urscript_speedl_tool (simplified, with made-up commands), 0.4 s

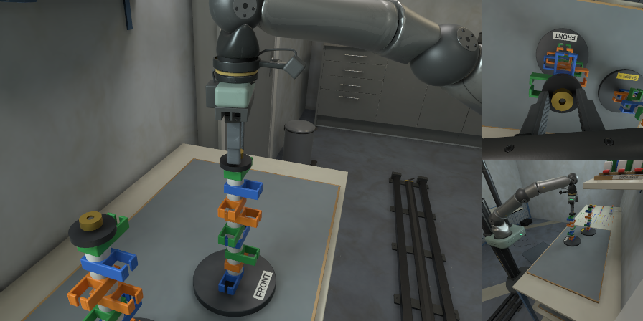R -4 253 519, 0 100 0, -12 0 -99, 32. Base. Camera 566, 1 46 89, 100 -2 0

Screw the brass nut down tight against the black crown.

speedl(in_tool([0.000, -0.001, -0.001, 0.00, 0.00, 0.25]), a=5)
rq_move(255)
set_base([0.000, 0.000, 0.000])
